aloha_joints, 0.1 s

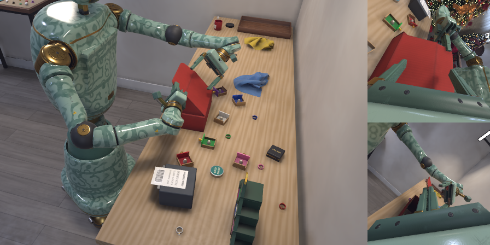R joints 65 42 -61 85 -41 78 10, 497 -82 201, -21 97 11, 55 2 84, 2. L joints 85 9 -49 33 164 -132 15, 577 43 184, -44 -79 -43, -68 -2 73, 107. Torso joints 290. Base. Camera 765 -1054 854, -17 75 -64, 96 26 4
[1.490, 0.154, -0.853, 0.580, 2.862, -2.308, 0.255, 0.97, 1.133, 0.735, -1.063, 1.485, -0.715, 1.358, 0.178, 0.02, 0.290, 0.000, 0.000, 0.000]

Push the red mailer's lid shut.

[1.411, 0.182, -0.761, 0.686, 2.818, -2.338, 0.327, 0.97, 1.133, 0.736, -1.063, 1.484, -0.718, 1.358, 0.174, 0.00, 0.291, 0.000, 0.000, 0.000]
